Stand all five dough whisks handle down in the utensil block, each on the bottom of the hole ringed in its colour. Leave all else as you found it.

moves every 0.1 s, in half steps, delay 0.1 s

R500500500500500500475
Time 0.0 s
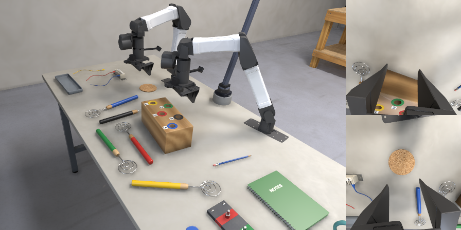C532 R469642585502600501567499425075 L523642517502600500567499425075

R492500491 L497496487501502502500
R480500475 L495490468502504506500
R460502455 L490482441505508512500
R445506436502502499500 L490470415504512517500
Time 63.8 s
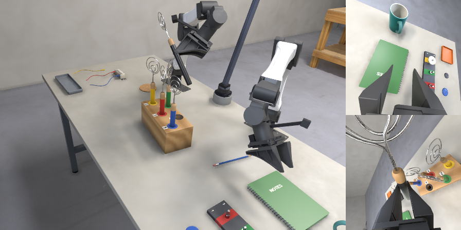C532 R502580490445558439494570572019 L588632392528576442422483440050

R515520474527488532500
R514522476527488532500
R511526475528490531500
R509528477528490531500
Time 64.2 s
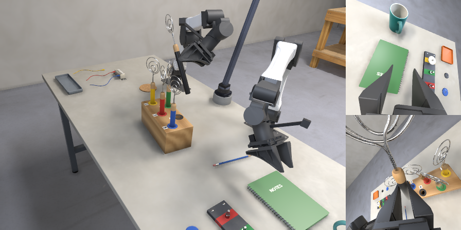C532 R505584485439557445475553581019 L588632392528576442422483440050

R508530478528492531500
R506532479528492531500
R505534481526492528500
R503532482523494525500
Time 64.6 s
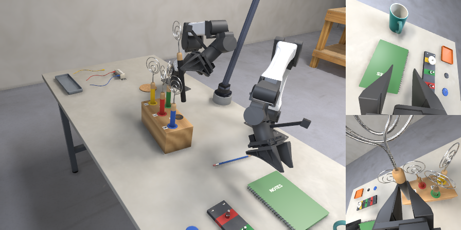C532 R507591480431554452461528588019 L588632392528576441422483440050

R503532485521496522500
R503532487517496517500
R502526493511496514500
R500522497506498511500
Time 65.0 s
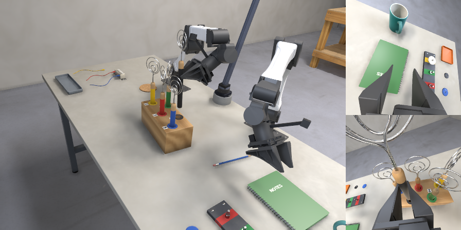C532 R507598478427552456455512589019 L588632392528576441422483440050

hold
R499484506
hold
hold
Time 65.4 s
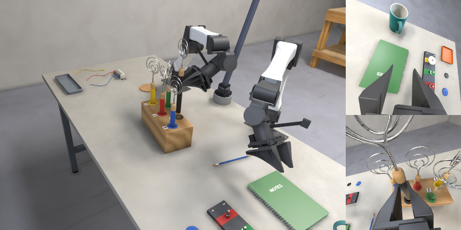C532 R507603477426552458454507589019 L588632392528576441422483440050

hold
R501484504
R503494503
R501500502491502502500
R500500503
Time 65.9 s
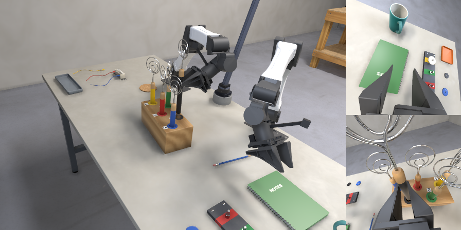C532 R507604477426552458454507589019 L588632392528576441422483440050

R500500503
R500500503
R500502503
R499502506
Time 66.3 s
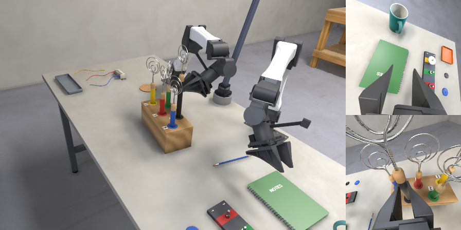C532 R507608476426552458455508589019 L588632392528576441422483440050

R499502506
R499498506
R500490503
hold
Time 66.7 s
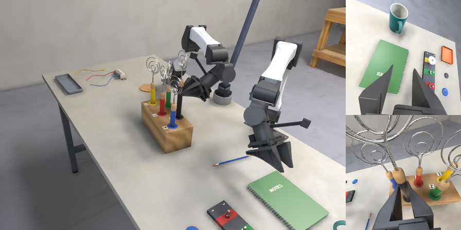C532 R508614476426552458455508589019 L588632392528576441422483440050

hold
R501498504494502502500
R501518504496500501500
R501534502497500500500
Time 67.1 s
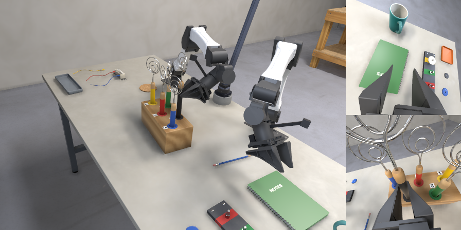C532 R508617476426552458455508589019 L588632392528576441422483440050

R503538500497500500500
R503536500498500501500
R501538502
R503538500
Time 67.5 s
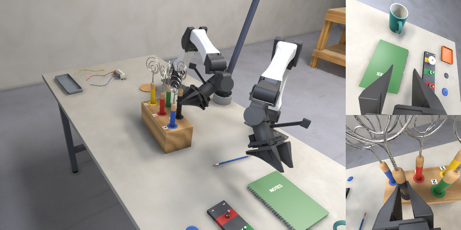C532 R508625477426552458455508589019 L588632392528576441422483440050

R500538500
R500536500
R503532500501500502500
R500528500
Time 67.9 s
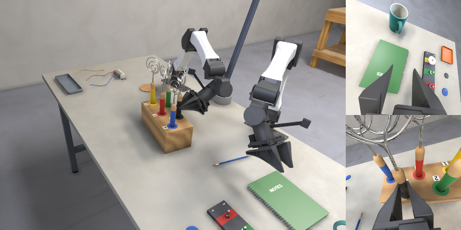C532 R508630477426552457455508589019 L588632392528576441422483440050

R500524500
R503526500
hold
hold
R503526500504500499523
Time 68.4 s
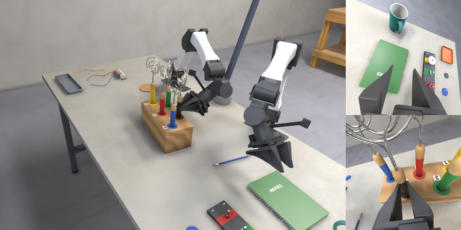C532 R508631477425551457455509589019 L588632392528576441422483440050

hold
hold
R500522500
hold
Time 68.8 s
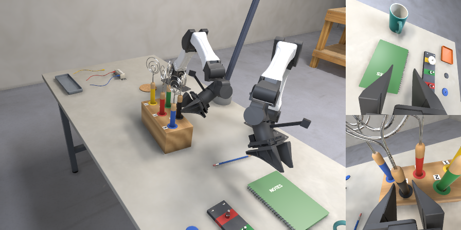C532 R508631477425551457455509589042 L588632392528576441422483440050

hold
R519510510502500499500
R539500519500498497500
R560490529499494493500
R574478533496488485500
